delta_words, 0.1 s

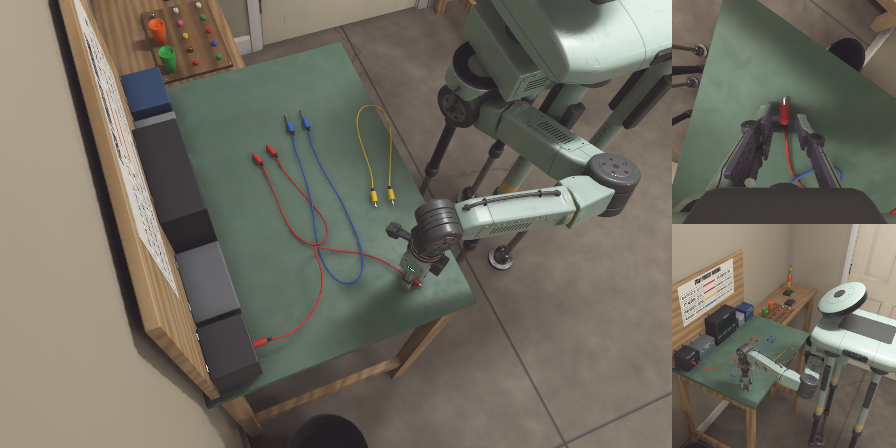R 224 1080 410, 0 100 0, -62 0 -78, 30. Base. Camera 1105, 5 90 44, 100 -6 0

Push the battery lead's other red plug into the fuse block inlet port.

R down 5 tipaway 0 B500500500
